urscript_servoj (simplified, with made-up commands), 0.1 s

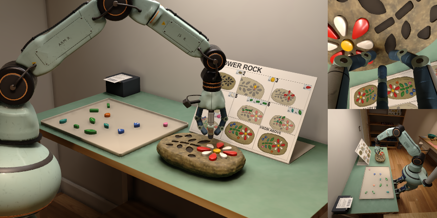R joints 40 41 79 7 53 -79, 437 -379 99, 0 0 -100, 82 58 0, 26, tips 0 -21 147, 18 11 147, -18 11 147. Torso joints 260. Base. Camera -817 -1281 753, 70 62 -35, 66 -75 0
servoj([0.6952, 0.7131, 1.3868, 0.1195, 0.9263, -1.3752])
rq_move(208)
set_thumb([0.000, -0.021, 0.147])
set_index([0.018, 0.011, 0.147])
set_middle([-0.018, 0.011, 0.147])
set_torso([0.260])
set_base([0.000, 0.000, 0.0000])

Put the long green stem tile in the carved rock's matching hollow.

servoj([0.6158, 0.6343, 1.5300, 0.1138, 0.8545, -1.2640])
